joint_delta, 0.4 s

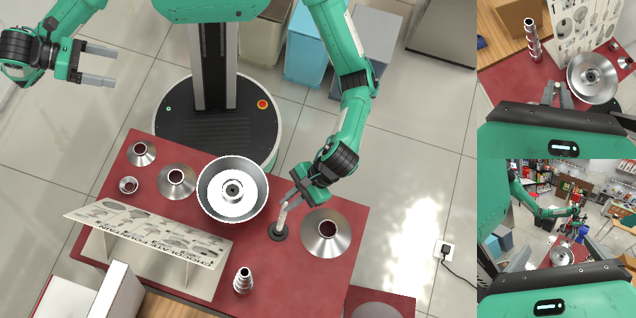R joints 27 46 15 129 -57 87 -47, 396 -242 561, 8 95 -32, 91 6 41, 110. L joints 34 26 -20 98 -118 88 -34, 650 172 264, 26 -58 -77, -91 -42 0, 13. Torso joints 786. Camera 1126 -9 1683, -40 4 -92, 6 100 2

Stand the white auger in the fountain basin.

R499500501500500500500500 L559500506525523561554488
